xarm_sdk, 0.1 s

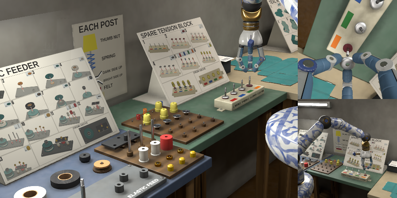R 406 -430 105, -1 0 -100, 97 -26 -1, 23, tips 0 -20 147, 17 9 147, -17 10 146. Base. Camera -34 1266 582, 44 -84 -32, -89 -45 -4
arm.set_servo_cartesian([406.0, -429.7, 105.2, -179.5, 0.1, 75.2])
arm.set_gripper_position(136)
arm.move_thumb(0.0, -19.7, 146.7)
arm.move_index(17.1, 8.7, 147.1)
arm.move_middle(-16.7, 9.6, 146.4)
base.move(0.0, 0.0, 0.0)

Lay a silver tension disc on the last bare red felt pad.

arm.set_servo_cartesian([406.0, -428.7, 101.7, -179.5, 0.1, 75.2])
arm.set_gripper_position(46)
arm.move_thumb(0.0, -14.8, 144.4)
arm.move_index(10.6, 5.1, 144.4)
arm.move_middle(-11.2, 7.0, 143.6)
base.move(0.2, -0.1, 0.0)
